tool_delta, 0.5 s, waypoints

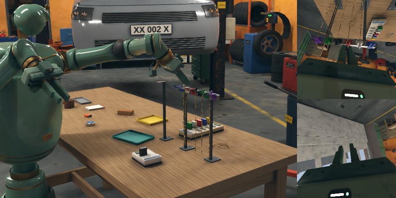R -256 239 1056, 66 57 -49, 61 -1 79, 20. L 144 281 1478, 62 76 21, -32 0 95, 7. Base. Camera 595, -1 23 97, 100 2 0

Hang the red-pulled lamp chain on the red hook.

R500500500 L501504520500493500493
